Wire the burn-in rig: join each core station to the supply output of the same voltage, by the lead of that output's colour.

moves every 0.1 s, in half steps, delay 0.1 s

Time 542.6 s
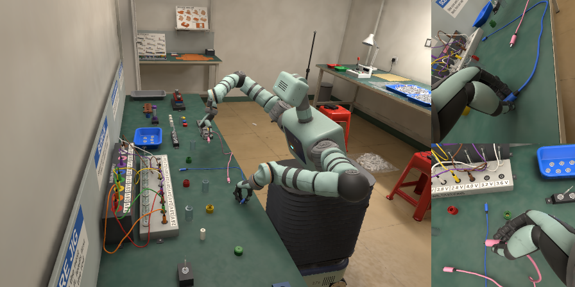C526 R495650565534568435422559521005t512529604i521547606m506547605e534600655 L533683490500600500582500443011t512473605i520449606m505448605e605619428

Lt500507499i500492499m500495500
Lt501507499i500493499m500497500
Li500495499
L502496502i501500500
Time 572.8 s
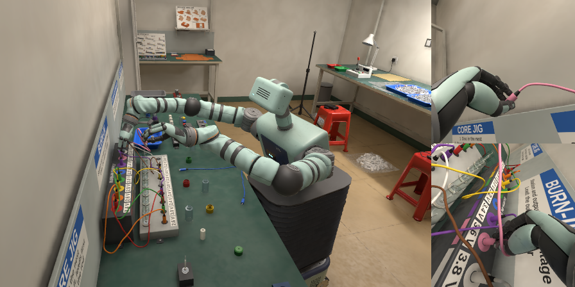C526 R405648521468595496493493400000t513536604i523549607m506541605e473621592 L449598449409537482523582552006t513471604i520451605m504453605e556615427

Rt501508497i496490497m499496498
Rt501509497i496489497
Rt500507497i498492497 Lt499485494i499505498
R502496500i498492497
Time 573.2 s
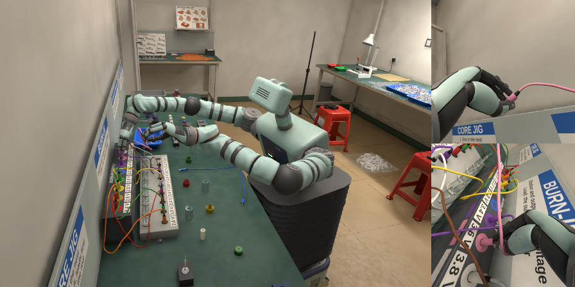C526 R405647521468595496493493401000t513536604i521546607m505540605e474621592 L449598449409537482523583551006t513471604i520451605m504453605e556615427

hold
hold
Rt500503499i499497499m500502500
Rt500493500i500506500m501511501
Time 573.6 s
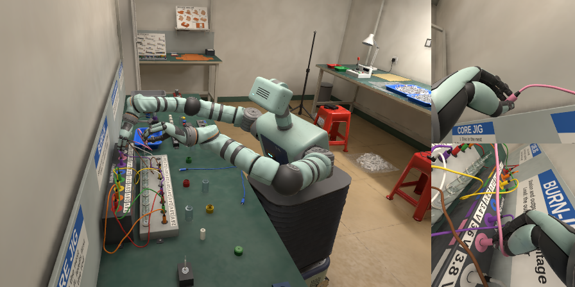C526 R405647521468595496493493401000t513535604i521545606m505539604e474621592 L449598449409537482523583551006t512471604i520452605m504453605e556615427

Rt499486500i500513500m501518501
Rt499485501i500513500m500518501
Rt499487500i499509499 Lm500510495
Rt500490500i499503499m500504500
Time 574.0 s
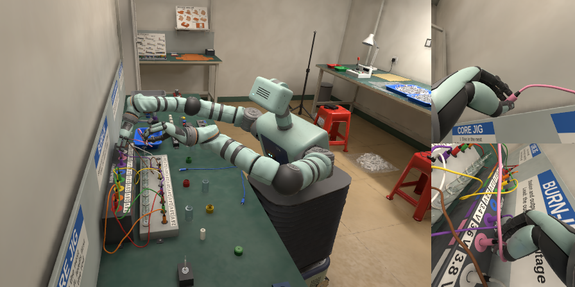C526 R405647521468595496493493401021t513523604i521557606m506557605e474620592 L449598449409537482523583551006t512471604i520452605m504453605e556615427

hold
hold
hold
Rt500499500
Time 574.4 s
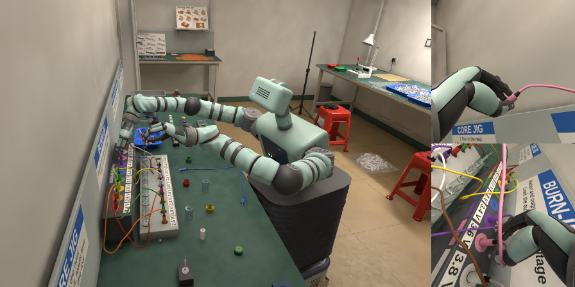C526 R405647521468595496493493401029t513517604i520558605m506559605e474620592 L449598449409537482523583551006t512471604i520452605m505453605e556615427

R506494503
R506488503t499500500
R510476503t500501500
R516460502
R520438503t500501500
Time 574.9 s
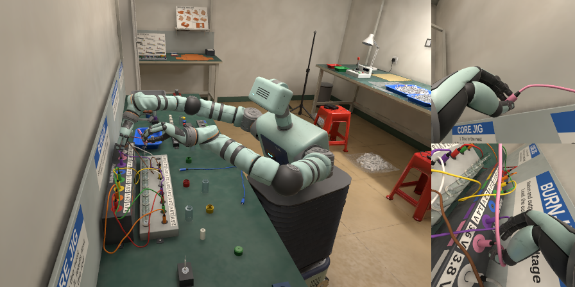C526 R406643521468595496493493401027t513519604i520559605m506559605e474618592 L449598449409537482523582552006t512471604i520452605m505453605e556615427

R524422503500502498500
R531418496499508494500t499500501e511454479
R540422485496518487500t499498500i500502500m500502500e511456479
R550436474493528479500t500499500e510466483
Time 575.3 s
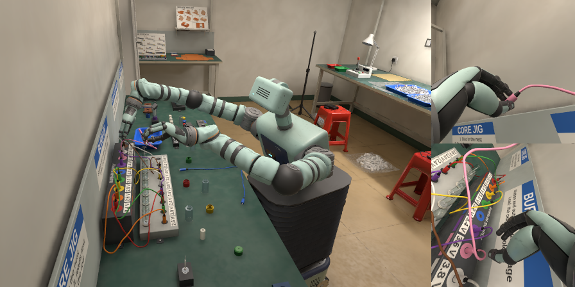C526 R412626520472596496485492401028t513519605i520559605m506560605e477609591 L449598449409537482523583551006t512471604i520452605m505453605e556614427

R559452467492536471500m500501500e510470483
R563460464490542466500e514470488 L505500505
R565462462488544466500e514468488 L512498514m500511494
R565466464488544466500 L521504527
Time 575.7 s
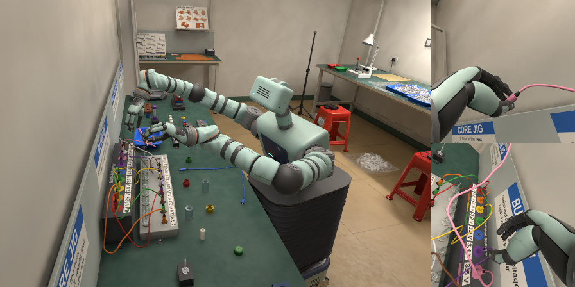C526 R426617512495600494454492411030t513518604i520560605m506561605e479601590 L450599451409537482523583551006t512471604i520452605m505453605e556615427

R565462464488544466500 L529506538
R567462464488544466500 L538508549e494506503
R567464464488544466500 L542510554e491506505
R565464466488546466500 L543510556e487508508
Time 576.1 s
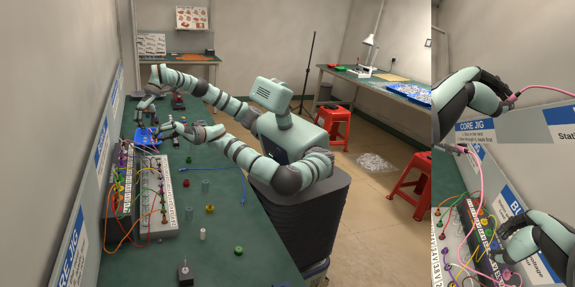C526 R441609503516597484427501432030t513518604i520560605m506561605e483594588 L458601460409537482523583552006t512471604i520453605m507453605e555616427

R565466466488544466500 L541512556e485514508
R565466464488544466500 L541512556e480516512
R567466464488544466500 L541512558e478516515
R565466468488542466500 L540512553t501485495m498512493e476518517
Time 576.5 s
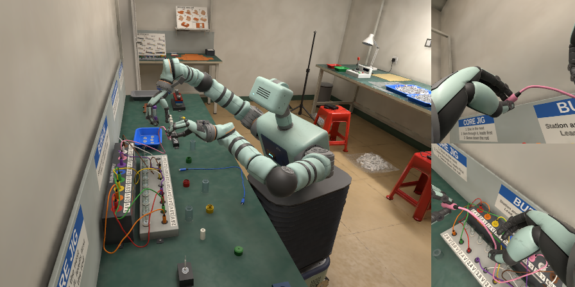C526 R455602495532589467410518460030t513518604i520560605m506561605e488586584 L466604473409537482523583552006t512471604i520453605m507453605e551619430

R560468471490540468500e515482476 L538510551e475518519
R547478476493532477500e505496476 L529508540e480518516
R530482484494520485500e498502482 L519502527t502487495i498506498m498506498e487512510
R515492494497510492500e496508487 L510502513e493508505
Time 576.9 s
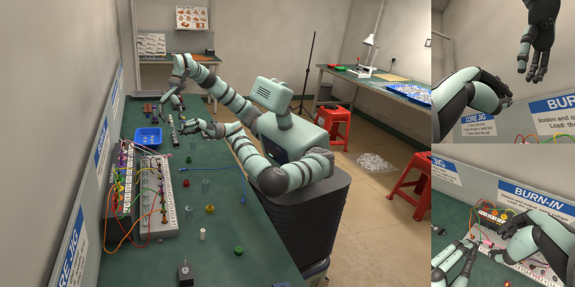C526 R466597489538580454408533480030t513518604i520560605m506561605e491583581 L473606481409537482523583551000t513464602i519456604m506459602e547622433

R506496501 Lt499506503i501497502m499497503
Lt499503503i501500502m500500502
Lt499500502i501502501
R502496500 Lt500503500i500499500m500494500
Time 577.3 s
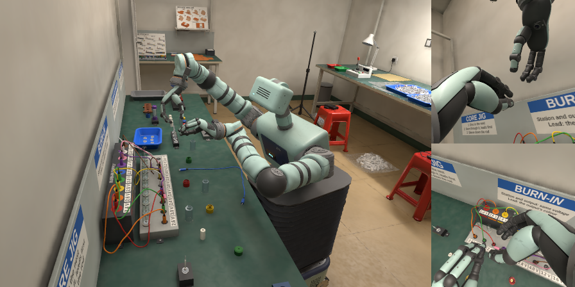C526 R466597489539579453408534481030t513518604i520560605m506561605e491583581 L473607482409537482523583552000t513467605i520455606m506458605e546622434

R500500500500502498500 L498506500501504494500t500509500i500491500m500488500
R496506501499504496500 L492520497500506484500t500511500i500488500m500487500
R492510501499510494500 L485540494498510467500
R488516500499514492500 L478556495498514455500e518486484
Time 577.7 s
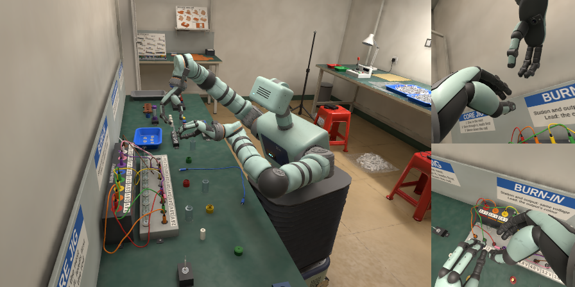C526 R465598489539578451408537485030t513518604i520560605m506561605e490584581 L471613481414549486536579550018t513476605i520446605m506445605e548622432

R484518500499516492500 L477566493499516447500e516486488
R482520502499516490500 L473570492499518443500e511492491
R484522502499516490500 L471570492499520443500
R484522502499518490500 L471572492499518443500
